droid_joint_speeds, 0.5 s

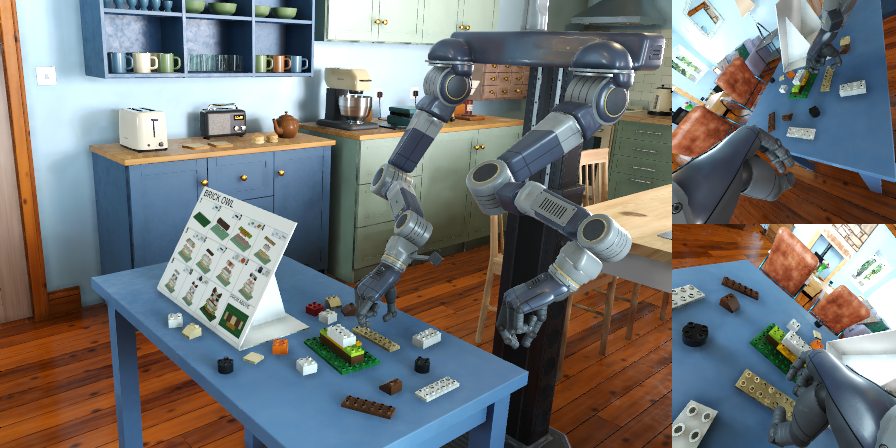R joints 21 28 -81 74 -7 -61 67, 485 -17 34, 0 0 -100, 100 -1 0, 24, tips 16 20 106, 16 74 108, 7 43 74, -10 40 66, -21 39 59. L joints -15 52 93 84 -19 -101 -116, 453 329 133, 0 0 -100, -70 71 0, 5, tips 15 -37 125, 24 -57 125, 6 -57 125, -10 -40 66, -22 -39 60. Torso joints 667. Base. Camera 1372 894 641, -61 -74 -28, -77 63 3

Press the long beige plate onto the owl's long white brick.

[-0.09, -0.03, 0.03, -0.26, -0.07, 0.22, 0.09, 0.75, 0.000, 0.000, 0.000, 0.000, 0.000, 0.000, 0.000, 0.000, 0.000, 0.000, 0.000, 0.000, 0.000, 0.000, 0.000, 0.00, 0.00, 0.00, 0.00, 0.00, 0.00, 0.00, 0.95, 0.000, 0.000, 0.000, 0.000, 0.000, 0.000, 0.000, 0.000, 0.000, 0.000, 0.000, 0.000, 0.000, 0.000, 0.000, 0.000, 0.000, 0.000, 0.000]
